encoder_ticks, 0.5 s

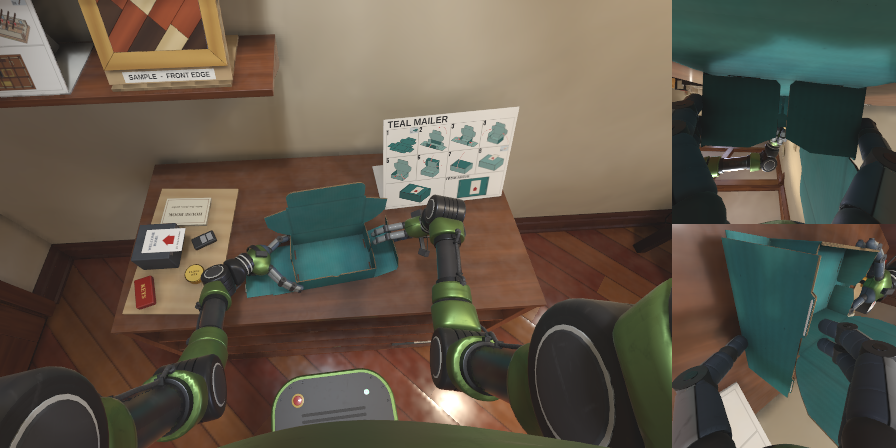R joints 13 5 82 8 -75 -108, 527 -206 85, 13 71 -69, -22 70 68, 78, tips 0 -50 145, 12 45 146, -12 45 146. L joints 7 6 53 93 -49 138, 503 62 41, 3 -91 -41, 100 4 0, 126, tips 0 87 137, 12 -87 139, -12 -89 136. Torso joints 711. Base. Camera 99 -8 960, 49 -6 -87, -11 -99 0
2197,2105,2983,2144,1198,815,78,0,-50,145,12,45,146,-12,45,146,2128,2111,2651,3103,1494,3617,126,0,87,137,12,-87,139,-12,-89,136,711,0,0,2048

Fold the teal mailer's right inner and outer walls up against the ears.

2117,2079,3078,2132,1137,903,69,0,-42,146,12,44,147,-12,44,147,2125,2112,2649,3106,1495,3614,126,0,89,137,12,-86,138,-12,-90,136,711,0,0,2048
